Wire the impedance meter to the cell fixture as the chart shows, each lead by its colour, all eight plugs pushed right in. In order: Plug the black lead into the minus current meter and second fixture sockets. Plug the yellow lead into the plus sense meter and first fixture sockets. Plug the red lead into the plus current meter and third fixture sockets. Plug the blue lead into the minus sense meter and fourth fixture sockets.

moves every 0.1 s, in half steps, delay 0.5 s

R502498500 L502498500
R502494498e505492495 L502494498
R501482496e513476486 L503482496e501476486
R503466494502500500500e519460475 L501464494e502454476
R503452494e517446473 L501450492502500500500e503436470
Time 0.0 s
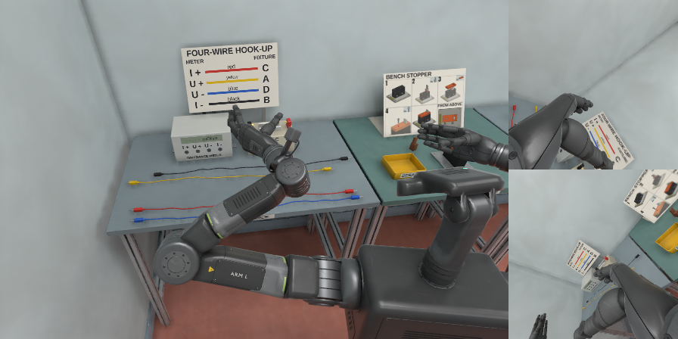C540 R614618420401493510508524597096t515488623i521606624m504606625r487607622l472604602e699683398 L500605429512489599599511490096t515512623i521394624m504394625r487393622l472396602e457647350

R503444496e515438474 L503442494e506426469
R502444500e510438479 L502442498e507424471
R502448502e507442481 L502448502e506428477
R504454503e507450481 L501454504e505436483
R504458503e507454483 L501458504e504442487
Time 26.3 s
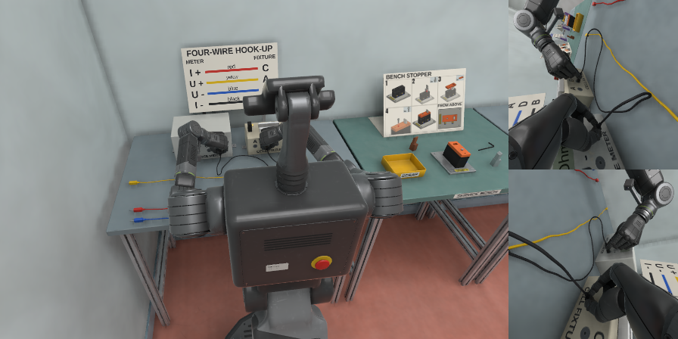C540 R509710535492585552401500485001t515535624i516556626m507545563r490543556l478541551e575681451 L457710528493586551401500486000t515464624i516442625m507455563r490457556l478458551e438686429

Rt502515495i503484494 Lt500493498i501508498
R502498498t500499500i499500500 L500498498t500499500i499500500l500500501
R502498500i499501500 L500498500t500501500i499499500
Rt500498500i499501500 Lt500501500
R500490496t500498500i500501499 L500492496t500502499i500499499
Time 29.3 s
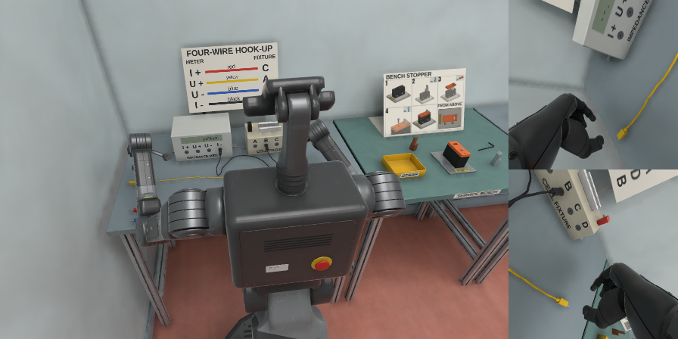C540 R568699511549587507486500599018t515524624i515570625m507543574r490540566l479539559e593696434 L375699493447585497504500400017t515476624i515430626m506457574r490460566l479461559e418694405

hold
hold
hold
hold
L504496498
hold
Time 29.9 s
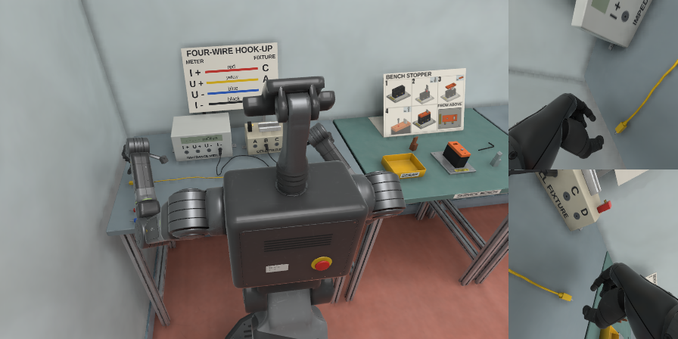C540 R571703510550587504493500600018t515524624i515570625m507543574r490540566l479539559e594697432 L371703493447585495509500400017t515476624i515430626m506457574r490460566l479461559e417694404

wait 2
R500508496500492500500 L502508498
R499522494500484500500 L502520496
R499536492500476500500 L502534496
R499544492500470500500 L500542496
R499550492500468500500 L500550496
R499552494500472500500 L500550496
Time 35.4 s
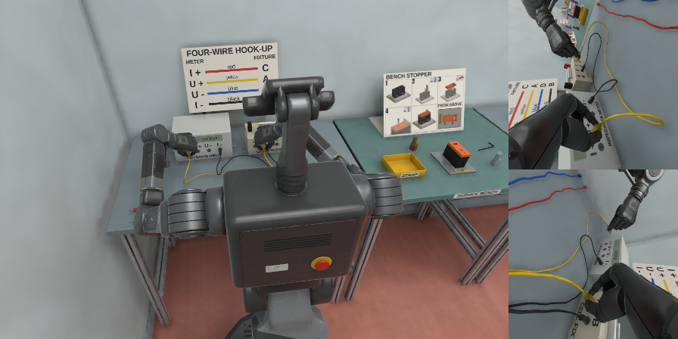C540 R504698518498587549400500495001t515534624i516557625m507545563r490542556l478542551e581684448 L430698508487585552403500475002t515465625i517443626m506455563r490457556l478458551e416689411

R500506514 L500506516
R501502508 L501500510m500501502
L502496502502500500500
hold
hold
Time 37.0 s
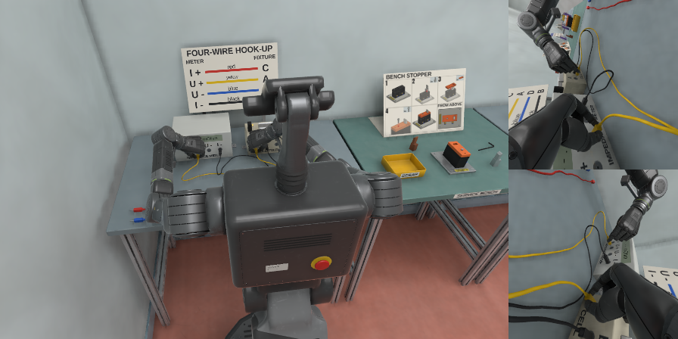C540 R497710529494587549401500488001t515534624i516557625m507545563r490542556l478542551e570680451 L434709520492584553401500485002t515466625i516443627m506456565r490457557l478459552e423686421

hold
hold
R502498500t503516495i503483493r500501500 L502498500t501490497i502510496r500501501l500500501
R502498502t504526489i505474487m500500501l500500501 L500498502t502485495i503515494
R502498504t504529488i506472485 L499500506t502484495i503516494m500499499r500500499l500500499
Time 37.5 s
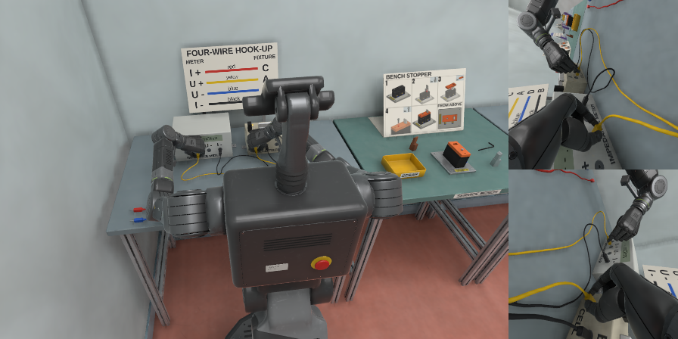C540 R497710530494587549401500488001t515534624i516557625m507545563r490542556l478542551e569679452 L434709521492584553401500485002t515466625i516443627m506456565r490457557l478459552e423685421

R503498508t504529487i506471485 L499500508m500499498
R503498510m500500499 L499500510
R502500514 L499498512t501481493i502519492
R502502514 L498500514t502478492i503522491
R502500516 L498500516t503475490i505524489r500499499l500499500
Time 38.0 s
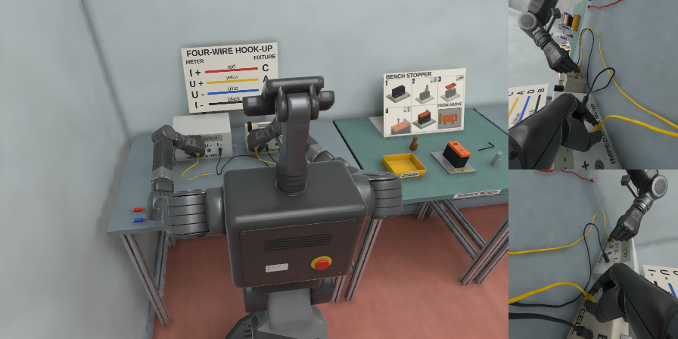C540 R497710530494587549401500488001t515534624i516556625m507545563r490543556l478542551e569679452 L434709521492584553401500485001t516466625i516443626m506456565r490458558l478459553e423684422

R502500518 L496498516t503473488i506527487
R502500520 L496498518t502470487i505530485
R502502520 L496500520t502469486i506531484
R502502518 L498502518
L498500514m500500499
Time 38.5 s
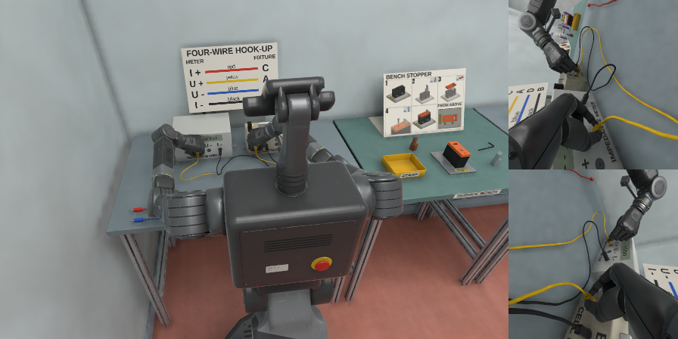C540 R497710532494587548401500488001t516535624i516556625m507545563r490543556l478542551e567677453 L433710523493585553401500486001t516465625i516443626m506455563r490458557l478459551e424683424

hold
hold
R505502511 L499500508
R505502505t501529487l500500499 L500500504
R506500503 L500500500
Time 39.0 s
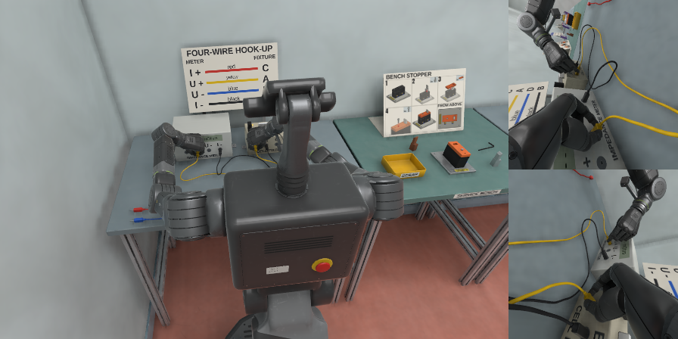C540 R497710534494587548401500488001t517535624i516556625m507545563r490543556l478542551e565675454 L433710525493585553401500486001t517465624i517444626m506455563r490457556l478458551e425680426

R504500498 L500498498
R504500498 L500498496
R504500497 L500498496
R504498497 L500498496
R504498497 L501496494
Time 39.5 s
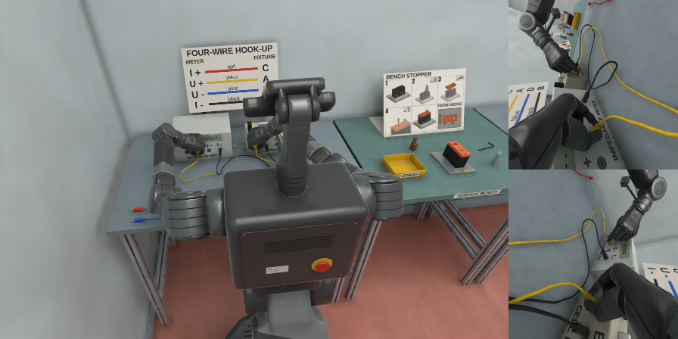C540 R497710534494587548401500488001t516535624i516556625m507545563r490543556l478542551e566675454 L433710525492584553401500486001t516465624i517444626m506455562r490457556l478458551e425681426

R504498497 Lt503472488i505528486
Lt502480493i503521491l500500499
Lt503479492
Lt502482494i502519492
L503498494t502479492i499522489l501500500
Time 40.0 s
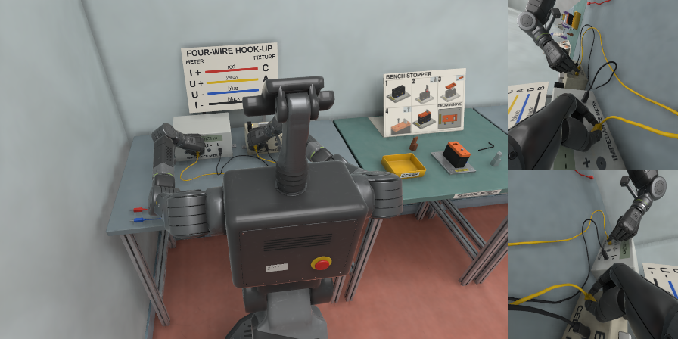C540 R497710533494587549401500488000t515535624i516556625m507545563r490543556l478542551e567677453 L433710525492584553401500485001t515465624i516443626m506455562r490457556l478458551e424682425

Lt503477491i499525488
Lt504474489i501528486
Rt502515495i503484494 Lt503486496i501515495
R502498498t501500500i500499500 L502496500t501500500i502501500l499500500
R502498500t500499500i500501500 Lt501501500i502499500
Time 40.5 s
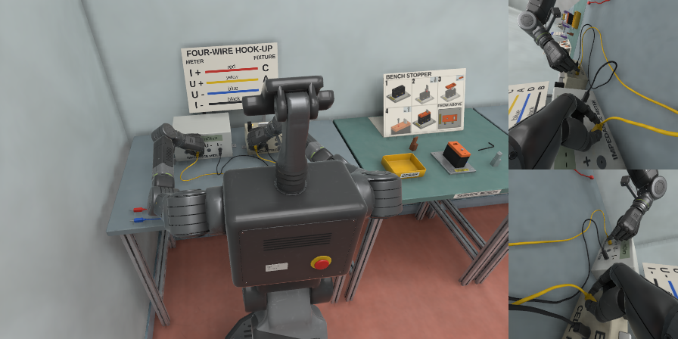C540 R497710533494587549401500488000t515535624i516556625m507545563r490543556l478542551e567677453 L433710525492584553401500485001t515465624i521443626m506455562r490457556l478458550e424682424

Rt500498500i499501500 Lt501502500i501499500
R502492496i500501499 L502492496t501502500i501499500
R505480489t500498500i500502500 L501480490t501503500i501498500l501500500
R515464478t500492500i499509499m500499504r500498503l501498503 L499464478500498500500t500508500i499491499m500501504r500502504l501500502
R528450465i499512499r500497504l500499503 L492450463500494500500t500508500i499489499m500502507r500501503l501501504
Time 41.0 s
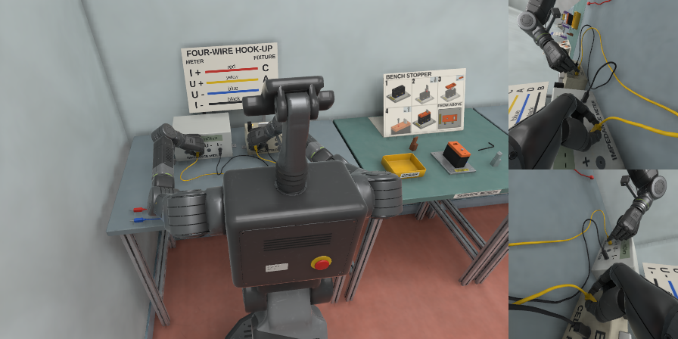C540 R497710533494587549401500488002t514534624i516558626m507545563r490543556l478542551e567677453 L433710524492584553401500485002t514466624i518441627m506455562r490457556l477458550e424682424

R546444449500514500500t501494500i500508499m499499508r500498506l501498506 L486446446500482500500i497492499m500501508r500502507l501502506e478522461
R570444436500534500500i500502500l501499503e570540470 L476446431500464500500i497498500m500500506r500501504l501503504e475534443
R587454428500550502500i500499501m500500506l500500502 L467454422498452500500m500500505r500500504l501501504e474540432
R598466425498558502500m500500502r500500502l500500502 L459464419498446500500i499501500r500500502l501501503
R599476427498560502500m500500502r500500502 L455474418500446498500r500500502l500500502
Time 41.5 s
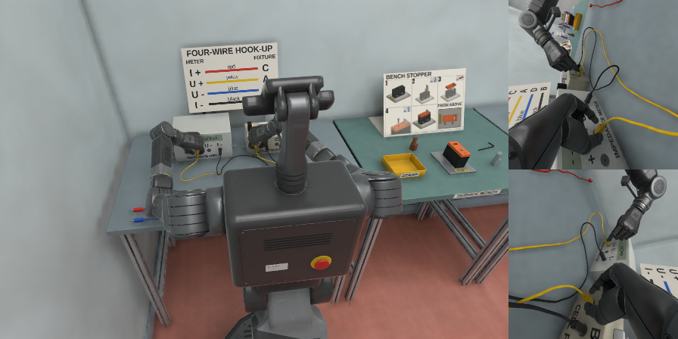C540 R499706531494587549401500488011t514528624i515565625m507544565r490542558l478541552e570677453 L432705522492584553401500484011t515472624i519435626m506456565r490458558l478458552e423683423

R601482431498558500500m500501502r500500502 L453482420500446500500r500500502l500500501
R605490434498558500500r500500502l500500502 L451488422498446500500r500501502l500500501
R609494434498560500500 L449492419498444500500e495524439
R608500436498560500500l501500501 L447498419498444500500e503524442
R610502437498560500500e538522448 L445502421498444500500e505524444
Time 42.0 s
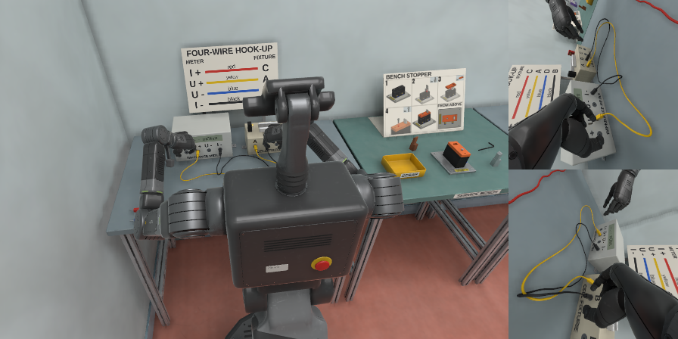C540 R519694514511587548403499523017t515524624i515570626m506543573r490540563l478540557e587687445 L424694503474585546413500451017t515476624i515430626m506457574r490459564l479461559e416691408

R608506438498558498500 L445506423498446500500e506520448
R610512439498560498500 L443510423498444500500
R610516441498560500500 L442514427498444500500
R614520443498560500500 L442520427498444500500
R605522448498556500500 L446524433498448500500
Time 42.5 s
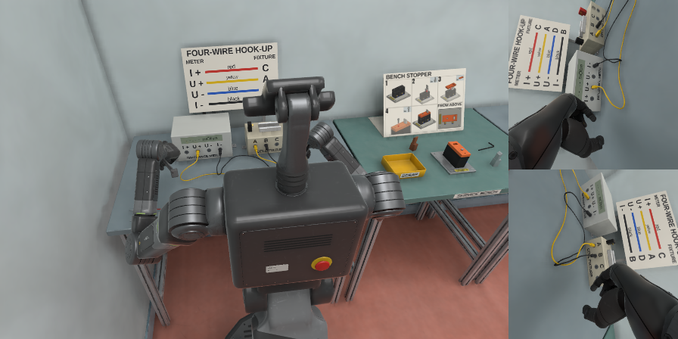C540 R546692497532588536426499568017t515524624i515569626m507544574r490540566l479540559e601694432 L410692482456585529446501416017t515476624i515430626m506457574r490460566l479461560e413697391

R592526457498550498500 L453528442498454500500
R568530468498536498500 L465528460498468502500
R545530481498520498500 L477530475498482502500
R525524489 L485524488
L495512495
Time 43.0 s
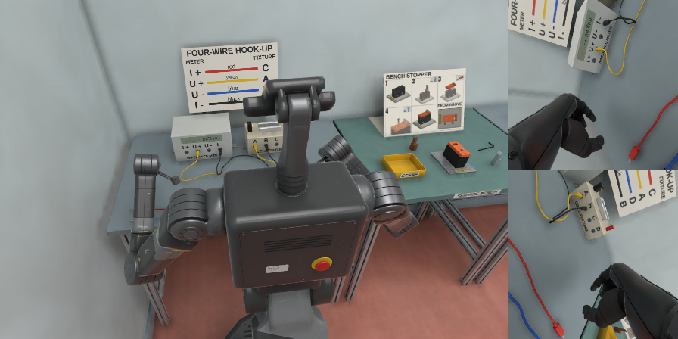C540 R574696482545588516469499595017t515524624i515569626m507544574r490540566l479540559e612698418 L395696462448586505491501400017t515476624i515430626m506457574r490460566l479461560e416702379

hold
hold
hold
hold
hold
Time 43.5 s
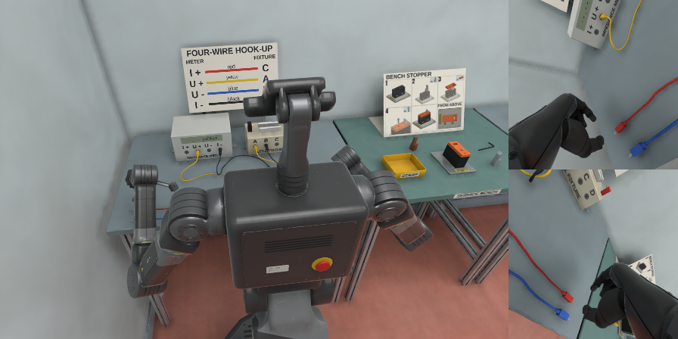C540 R587702475548588505490499599017t515524624i515569626m507544574r490540566l479540559e619699406 L387702454448585494511500401017t515476624i515430626m506457574r490460566l479461560e419705371

R500502502 L500502504
hold
R500500502
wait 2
R502510502 L500510500
R502524502 L500522500
R502538502500498500500 L500536500
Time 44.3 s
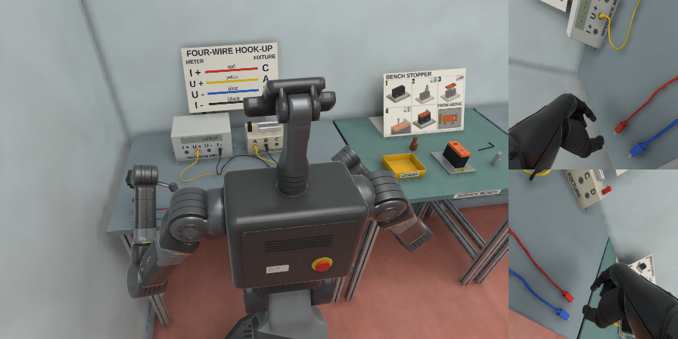C540 R587703475548588505490500599017t515524624i515569626m507544574r490540566l479540559e619699406 L387703454448585494511500401017t515476624i515430626m506457574r490460566l479461560e420705371

R502544504 L500544500
R502550502500498500500 L502552498
R502552502 L500552500
R502544502 L500544500
R500532502 L500532502
R500522500 L502520502
